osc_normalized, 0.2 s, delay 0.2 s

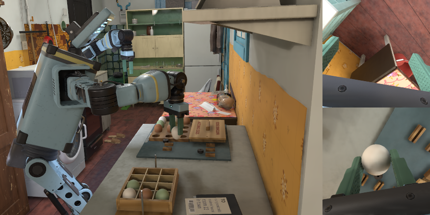R 392 -527 131, 0 0 -100, -14 99 0, 42. L 430 168 295, 0 0 -100, 0 100 0, 110. Base. Camera -148 -1580 540, 40 88 -25, 91 -42 -3

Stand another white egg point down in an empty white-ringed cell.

[-0.170, -0.245, 0.016, 0.008, -0.005, 0.023, 0.30, 0.000, 0.000, 0.000, 0.000, 0.000, 0.000, -1.00, 0.000, 0.000, 0.000]
